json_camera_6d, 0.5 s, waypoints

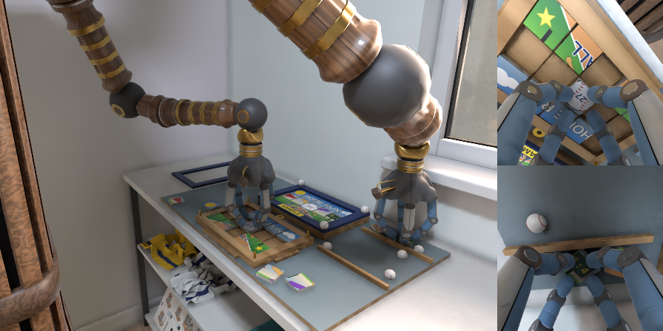R 404 177 931, 6 94 34, 27 -34 90, 30, tips 0 -24 177, 25 0 178, 0 26 178, -27 0 178. L 5 142 969, 0 95 30, -82 17 -55, 33, tips 0 27 178, 27 0 178, 0 -26 178, -26 0 178. Base. Camera 488, 0 -95 -31
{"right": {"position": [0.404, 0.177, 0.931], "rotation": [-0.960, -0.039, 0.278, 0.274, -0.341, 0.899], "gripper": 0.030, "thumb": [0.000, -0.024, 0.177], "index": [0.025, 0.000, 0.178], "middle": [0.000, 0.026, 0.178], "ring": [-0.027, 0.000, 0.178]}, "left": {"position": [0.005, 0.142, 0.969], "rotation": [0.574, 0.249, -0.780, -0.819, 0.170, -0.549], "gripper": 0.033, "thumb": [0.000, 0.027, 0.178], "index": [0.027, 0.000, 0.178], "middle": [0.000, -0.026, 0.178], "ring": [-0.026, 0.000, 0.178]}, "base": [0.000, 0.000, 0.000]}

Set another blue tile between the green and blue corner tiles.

{"right": {"position": [0.405, 0.178, 0.932], "rotation": [-0.960, -0.037, 0.278, 0.273, -0.341, 0.899], "gripper": 0.014, "thumb": [0.000, -0.019, 0.175], "index": [0.015, 0.000, 0.172], "middle": [0.000, 0.014, 0.172], "ring": [-0.014, 0.000, 0.172]}, "left": {"position": [0.005, 0.141, 0.968], "rotation": [0.574, 0.249, -0.780, -0.819, 0.170, -0.549], "gripper": 0.040, "thumb": [0.000, 0.030, 0.179], "index": [0.029, 0.000, 0.178], "middle": [0.000, -0.030, 0.179], "ring": [-0.030, 0.000, 0.179]}, "base": [0.000, 0.000, 0.000]}
